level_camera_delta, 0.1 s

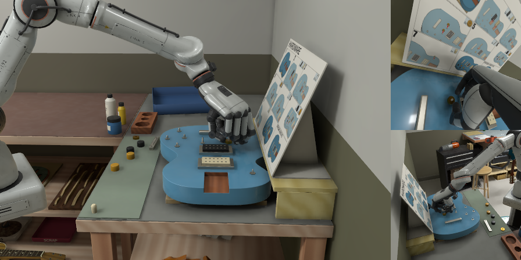R 103 445 1067, -1 100 1, 84 1 -54, 10, tips 18 43 155, 25 86 156, 9 61 105, -14 57 94, -30 55 84. Base. Camera 512, 0 35 94, 100 0 0

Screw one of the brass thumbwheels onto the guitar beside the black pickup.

R510501519500500499496t508505500i500500500m500501500r500499500l500500500 B500500500
